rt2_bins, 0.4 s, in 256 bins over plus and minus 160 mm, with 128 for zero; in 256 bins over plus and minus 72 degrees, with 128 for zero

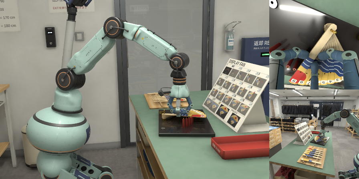R 470 -297 42, 0 0 -100, 39 92 0, 23, tips 0 -21 132, 15 10 131, -15 10 131. Base. Camera 110 -1499 452, 12 97 -22, 99 -13 -3

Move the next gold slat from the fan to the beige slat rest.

0 128 128 136 128 128 128 222 128 128 128 128 128 128 127 127 128 128 128 128
